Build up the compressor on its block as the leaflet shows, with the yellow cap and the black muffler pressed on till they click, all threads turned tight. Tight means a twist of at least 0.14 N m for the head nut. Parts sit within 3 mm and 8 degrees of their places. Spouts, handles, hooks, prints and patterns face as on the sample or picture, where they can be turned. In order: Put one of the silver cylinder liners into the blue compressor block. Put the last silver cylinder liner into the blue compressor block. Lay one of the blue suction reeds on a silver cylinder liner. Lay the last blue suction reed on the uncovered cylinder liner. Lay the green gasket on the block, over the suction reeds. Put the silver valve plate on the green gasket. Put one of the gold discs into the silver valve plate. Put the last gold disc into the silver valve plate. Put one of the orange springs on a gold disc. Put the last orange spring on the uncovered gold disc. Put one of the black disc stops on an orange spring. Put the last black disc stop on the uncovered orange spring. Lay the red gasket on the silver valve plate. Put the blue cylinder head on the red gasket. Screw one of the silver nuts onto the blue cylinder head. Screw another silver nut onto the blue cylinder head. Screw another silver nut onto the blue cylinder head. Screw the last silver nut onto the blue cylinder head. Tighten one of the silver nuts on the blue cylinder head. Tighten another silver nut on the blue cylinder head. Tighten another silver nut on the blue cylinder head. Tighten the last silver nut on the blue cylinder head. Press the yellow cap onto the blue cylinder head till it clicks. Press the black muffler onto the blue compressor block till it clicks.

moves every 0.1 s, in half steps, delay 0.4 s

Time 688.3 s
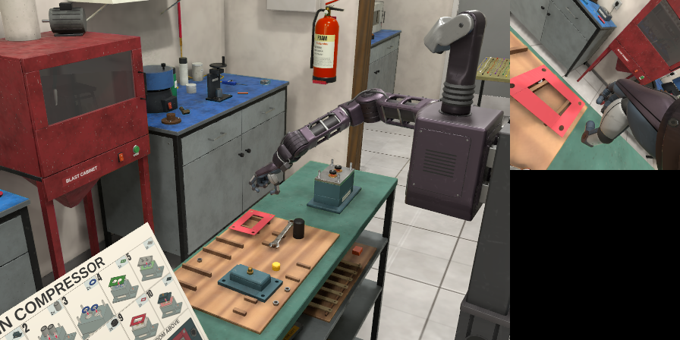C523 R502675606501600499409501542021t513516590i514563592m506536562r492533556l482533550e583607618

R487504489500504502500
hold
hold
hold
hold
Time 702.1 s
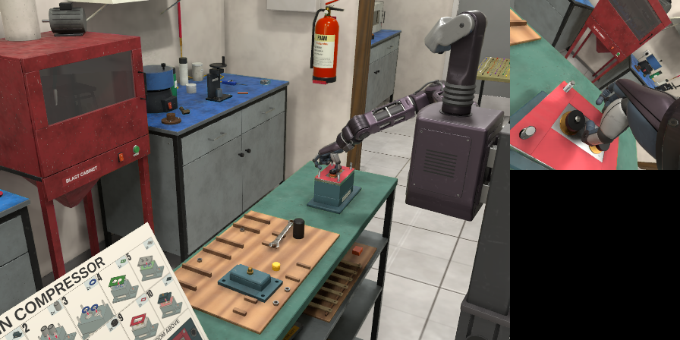C523 R560670647498600504414496550020t513516591i514562592m506537559r491535552l482534546e643601633

Rr500500501l500500501
Rl500500501
R500486498l500500501
R500470498
R500462498l501500501
R500464496
R500476498
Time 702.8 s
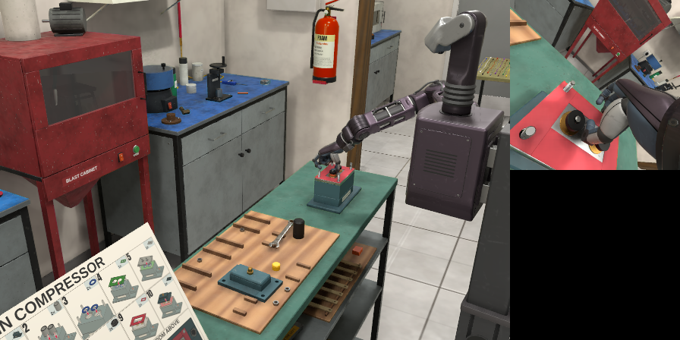C523 R560670647498600504414497550019t514517590i514562591m506537562r491534555l481534548e643601633

R500488498l500499501
hold
hold
hold
Rt500499501i500501502m499500501
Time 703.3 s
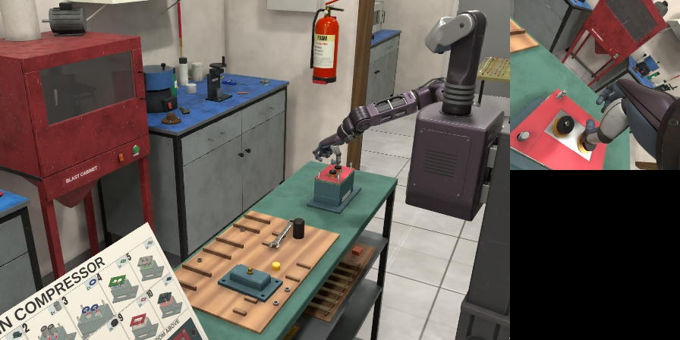C523 R560663647498600504414496550019t514517590i514562591m506537562r491534555l482534549e645599633

Rt500495508i500507509m499501512r500500503l501500501
Rt501485513i501518513m498511529r500503524l501498514
Rt500477512i502523510m498536540r497526544l499510534
Rt501478506i504518504m499546531r496549542l495538539
Rt498487501m500541514r498552523l493555522
Rt498494499i502503500m500523502r501529505l493545503
Rm500511499r502514498l499521495
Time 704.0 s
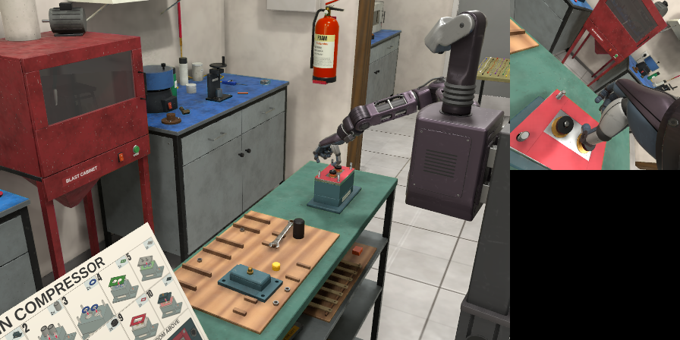C523 R560663647498600504414496550047t515504603i514580605m504547591r491536580l483531565e645599633

Rt499501500i500499500m500501499r501504498
R497486492t500505501i500495501m500494500r500499499l502497501
R493468484500496498500t500508501m500495500l501497501
R481464461500488498500t500507500m500495500r500495500l500499501
R467476430498476500500t500505500m500495500r500496500l500497502e478488503
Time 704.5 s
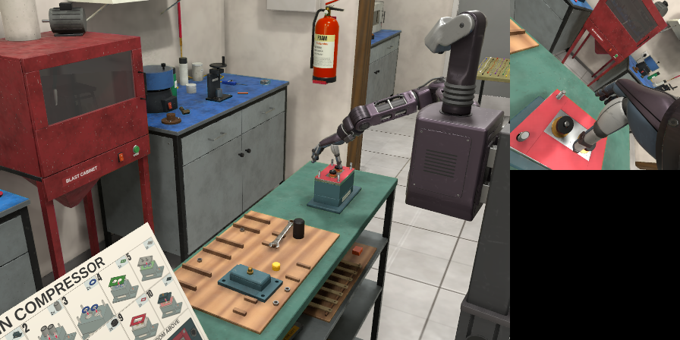C523 R560663647498600504414496550080t513490604i517587605m503589605r490587603l476585587e645599633

R455494405498470500500r500496500e464492506
R451502393498466500500t500502500i501506498m500499500r500497500e446492506
R451508393500464498500t500507501i501504499m500499500
R451510393500464498500t500501500i500503498
R451514393498464498500t500499500
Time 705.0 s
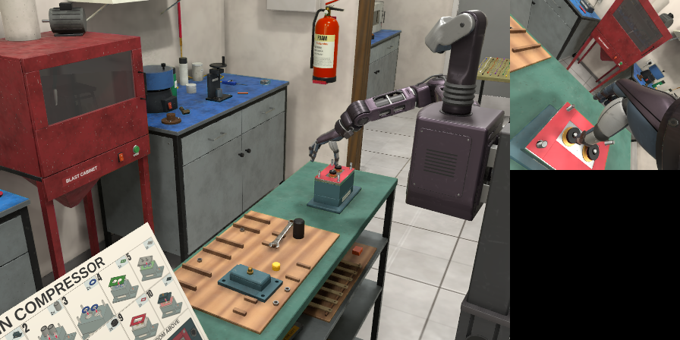C523 R554657635498600503408497538068t513499604i517580607m503580605r489581602l477581589e641596633

R451516391498464500500i500502499
R451516393500464500500e417506492
R451516393500464500500e411500486
R451514393498464500500i500503498
R451514391498464500500t500503500i500506498m500499500
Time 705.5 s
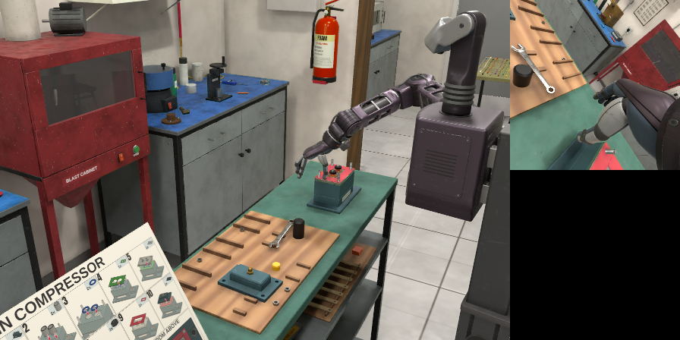C523 R541660609499600502400499508066t513501605i517580607m503579605r489580602l477580590e623597634

R451516393500466498500t500508501i500504499m500498500
R451516393500466498500t500510501i500502500m500497500
R451516393500464500500t500497500i500502499m500501500e409504454
R453516393498464500500
R453514393498464500500i500500499m500502500
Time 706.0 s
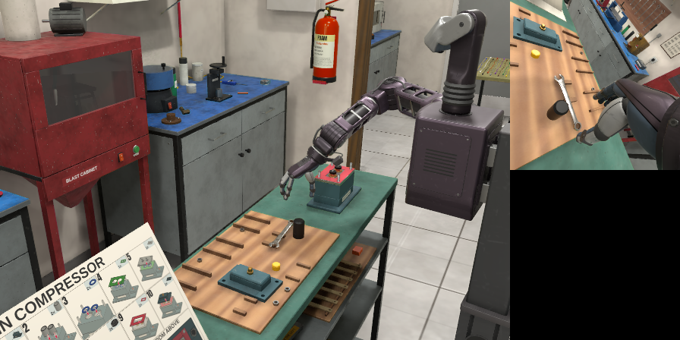C523 R529664582499600502403500477064t513503605i517581607m503578605r489580602l477580590e600599628

R453514393500466500500i500498499
R451516393500466500500i500497500
R451516391500464500500t500502500i500501500m500499500e422500415
R451516391498464500500t500507500i500499501m500498500e428504409
R451514391498464500500t500499500i500499500m500500501e438526408
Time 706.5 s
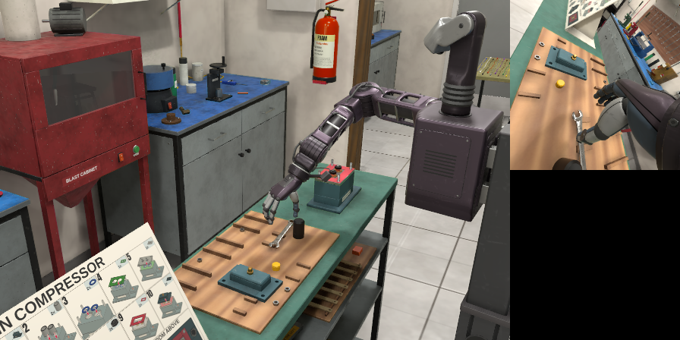C523 R516669556500600501414500448066t513501605i517581606m503579605r489580602l477580590e578600614

R453516395500466500500m500501500e456562417
R455514403500468500500e468584416
R465512420500474500500e479582421
R476514441500480500500e490562437
R486510467500488502500e495532462
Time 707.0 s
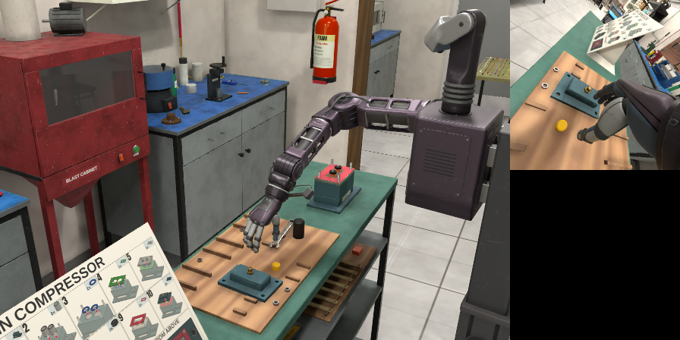C523 R504673529501600500434501425064t513502605i517579606m503578606r489580602l477580590e561606592

Re497510484
hold
hold
hold
hold
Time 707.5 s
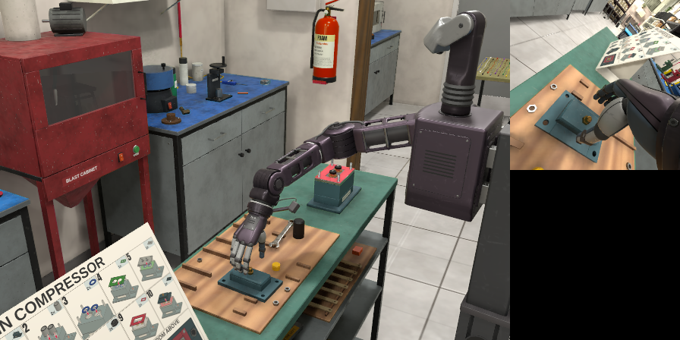C523 R498676516501600500446501416066t513500605i517579606m503579605r489580602l477580590e558618579

R502500500
hold
hold
R502500500
hold
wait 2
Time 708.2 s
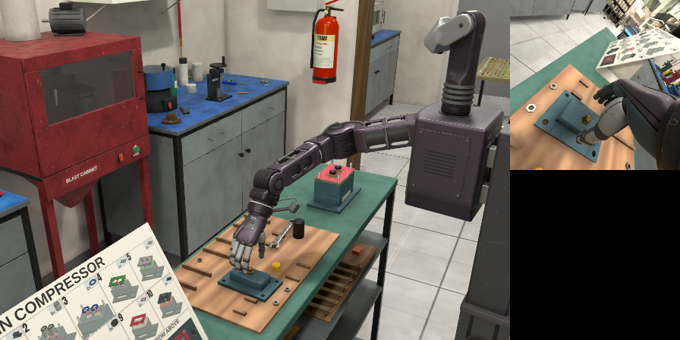C523 R498676517501600500446501416066t513500605i517579606m503579605r489580602l477580590e558618579

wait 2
R502520498e506522496
R504538498e509542489
R504546496e513550485
R502540498e511544485
R502534498e509532487
R502526498e505520490
R502514498502498502500e504510494
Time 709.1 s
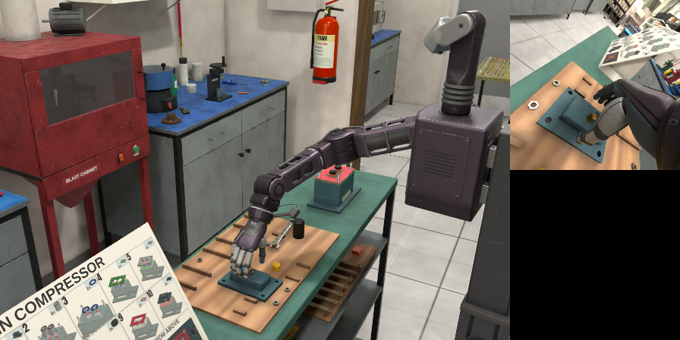C523 R498681517501600500446501416066t513500605i517579606m503579605r489580602l477580590e559625578

R502506500e500504498
hold
Rt500503500i500497500m500495500r500495500l500496501
hold
Rt500503500i500497500m500495500r500495500l500497501
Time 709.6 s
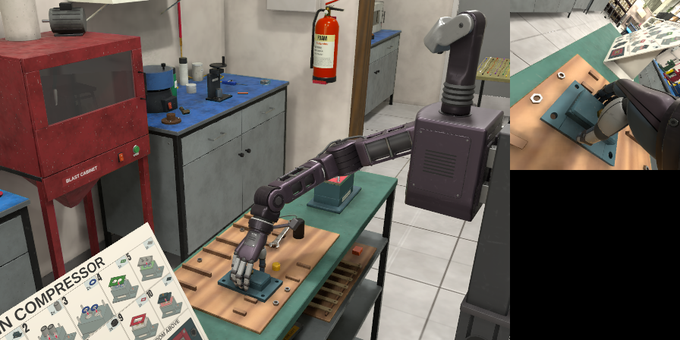C523 R498687516500600501447501415066t513500605i517579606m503579605r489580602l477580590e561630576

Rt500503500i500497500m500495500r500495500l500493501
Rt500503500i500497500m500495500r500495500
Rt500503500i501497500m500495500r500495500
Rt500503500i501497500m500495500r500495500l500496500
Rt500503500i500496500m500499500r500495500l500496500
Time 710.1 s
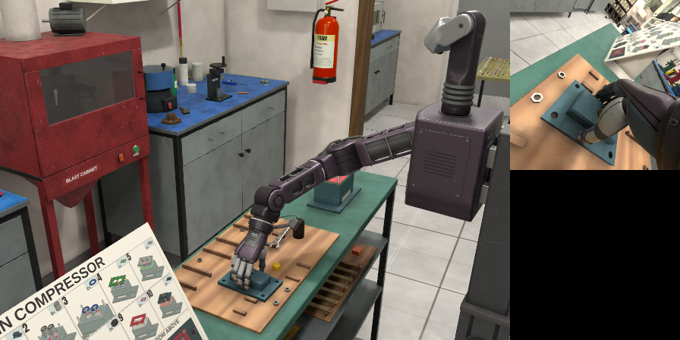C523 R498687517500600501447501415058t513503605i517575606m503573605r489574602l477574592e561630576

Rt500503500i500496500m500501500r500500499l500496500
Rt500504500i500496500r500501500l500502500
Ri500496500
Rt500504500i500495500
Rt500499500i500500499
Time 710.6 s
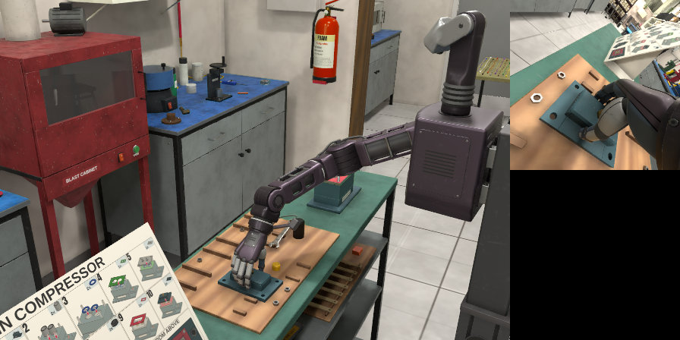C523 R498687516500600501447501415049t513508605i518570606m503569605r489568602l477567592e561630576

Rt501516498i500492499m500495499r500498500
Rt503533491i499483497m500490498r500496499l500499500
Rt504544482i499476494m500487497r500494499l500498500
Rt504542483i499475494r500493499
Rt504543482i500472493m500485497
Rr501493499l500498500
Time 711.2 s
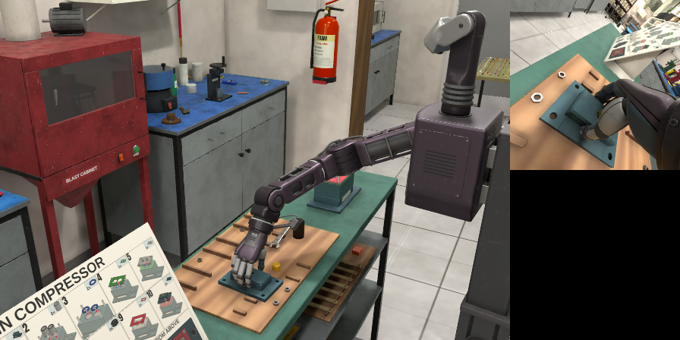C523 R498687517500600501447501415043t513512605i518567605m503568605r489568602l477569592e561630576

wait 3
R502496498
R500494498
R500492498
R502488498
R502482498
R502478498
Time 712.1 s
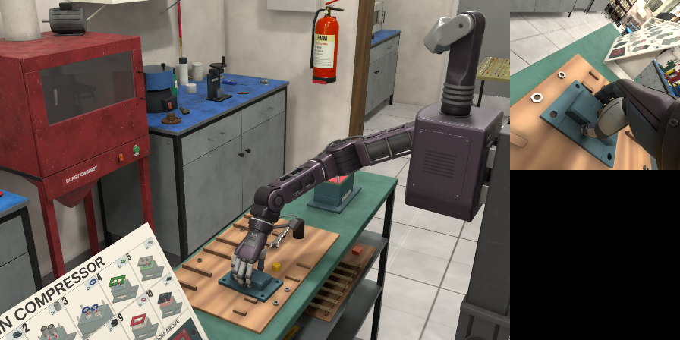C523 R498687516501600501447501415041t514513605i519567605m503567605r490567602l477567592e561630576

R502474500
R502474500
R502472498t502544481m501486496l501498500
hold
hold
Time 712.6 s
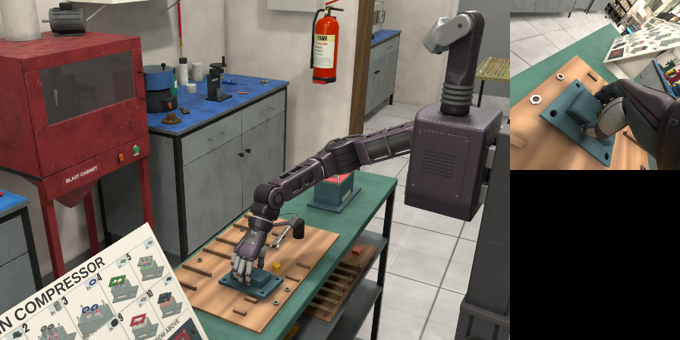C523 R498685516501600501447501415041t514513605i519567605m503567606r490567602l477567592e560628577

Rl499498500
hold
hold
hold
Rl501498500
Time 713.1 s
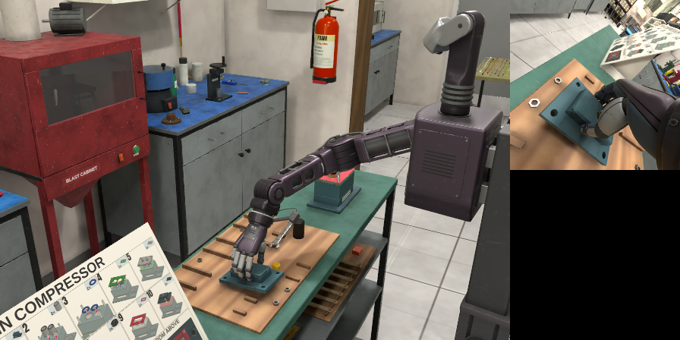C523 R498682516501600501447501415041t514513605i519567605m504567606r490567602l478566592e560627577

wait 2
R504496500502500506500
R506500498507500512500
R506504498507502514500e509514507
R506504496507502516500
R508504497507500516500e510522505
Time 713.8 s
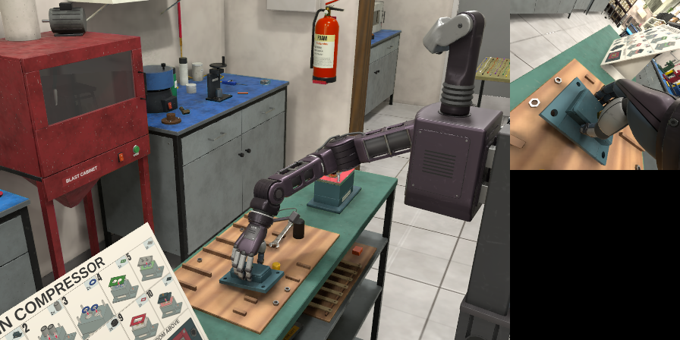C523 R498682516500600501447501415041t514513605i519567605m504567606r490567602l478563592e560627578

R508502495507500514500t502544481l499498500
R506504498505500510500
R504506498e508518495
R502504500e508518495
R502504498e504510494
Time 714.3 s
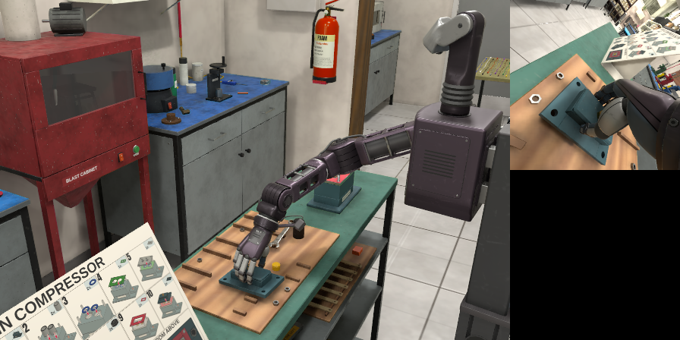C523 R499685516489599507446500416041t514513605i519567605m504567606r490567602l478563592e563632579

Re500502498
R504500500502500500500
R504500500
R502500500
R502500500500500498500
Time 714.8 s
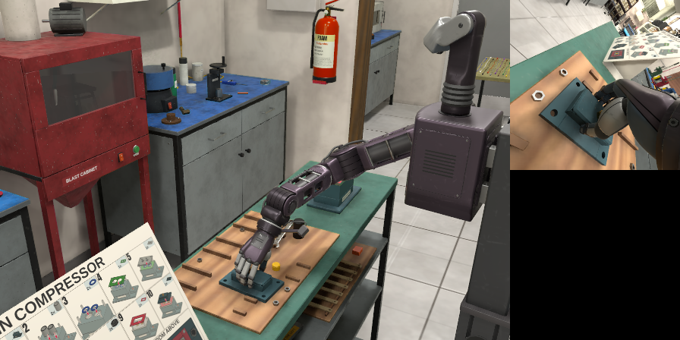C523 R499687516485599508446499416041t514513605i519567606m504567606r490567602l477561592e564634578

hold
R502494498500500500500
Ri497473492m501486495r500494500l501500500
hold
R502494498500500500500
R502492498
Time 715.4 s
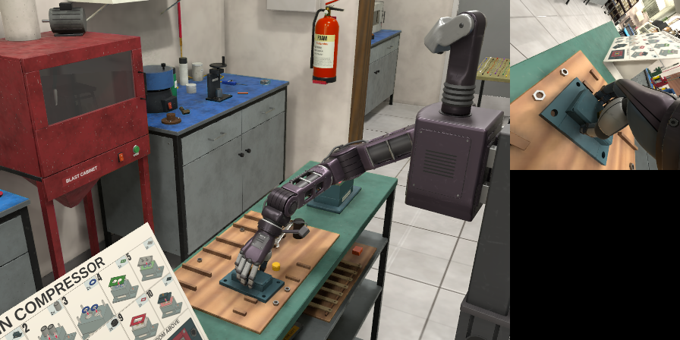C523 R499687516485598509446499416041t513513605i519567606m504567606r490567602l477561592e564635579

Rt502544481r501493499l502499500
hold
hold
R502500500t500533490i501480496m500490498r500495499
Rt499510499i500494500m500497500r500499500l500500499
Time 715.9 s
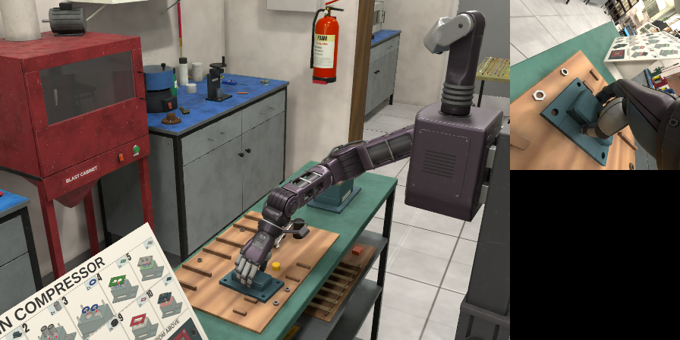C523 R499687516484598509446499416041t513513605i516567605m504567605r489567603l477561592e564635579

R504498500t500499500i500501500m500501500r500502500l500502500
Rt500497500i499503500m500503500r500504500l500504500
Rt500495499i499505500m500505500r500505500l500507501
R502500500t500485498i500515499m500515499r500512500l500514500
Rt500489499i501511500m500511500r500507500
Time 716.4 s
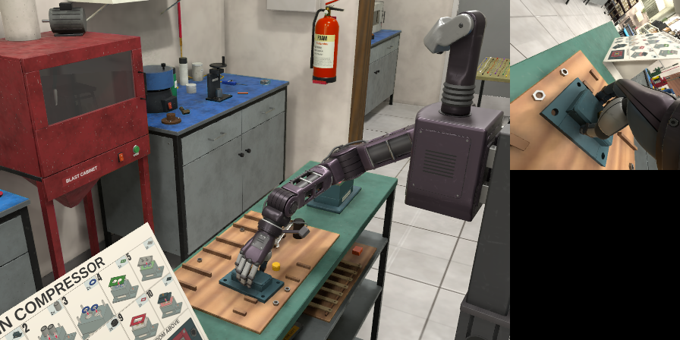C523 R499687516484598509446499416044t513511605i516568606m504568606r489568603l477561591e564635578

Rt500495500i502503500m500503500
Ri501496500l500503499
Rt500503501i501496500
hold
hold
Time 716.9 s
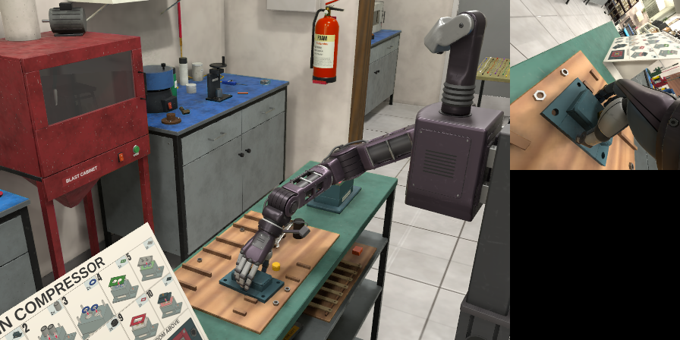C523 R499687516484598509446499416069t513499604i517581606m504581605r489578603l477576591e564635579

hold
Rt500499500i500502500r500498500
Rt500494500i501506500m500504500r500484496l501492502
Rt500490499i502510499m501508500r501462480l504470498
Rt500490499m501511500r502460461l506455480
Rt500493499i501506499m501509500r503470458l504465463
Rl502484464
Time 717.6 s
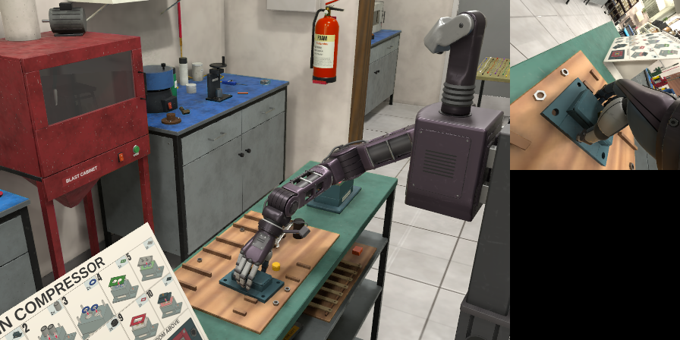C523 R499687516484598509446499416066t513500605i518579606m504578606r489573602l477576591e564635579

Rt499500500l500500480
Rr500500496l500501492
Rl500501497
Rl501500498
Rl501500498
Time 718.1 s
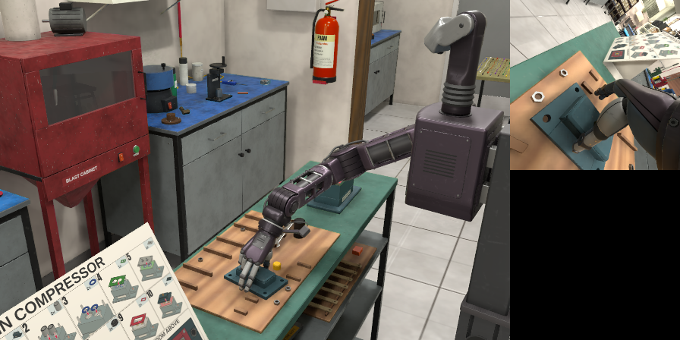C523 R499687516484598509446499416080t513489603i520589604m505590606r491534557l482532554e564635579

hold
Rt500501501
hold
R498504504498504494500t500502501
R499506510493508488500i500494501m500494500
R497506514491510487500t500501500i500493501m500488500
R499504514493510486500i500494500
R499502514493510486500i500495500m500496500
